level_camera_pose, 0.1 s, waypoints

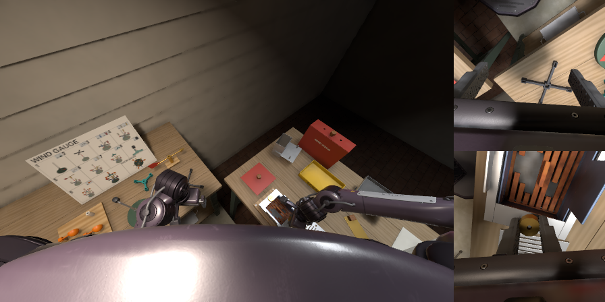R 293 768 120, 0 100 0, 49 0 87, 25. L -146 608 149, 0 100 0, -100 0 1, 110. Base. Camera 842, 0 84 54, 100 0 0
R573692280500600500549500587025 L463652287500600500400500501110 B500500500

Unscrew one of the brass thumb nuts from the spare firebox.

R573692280500600499504501600037
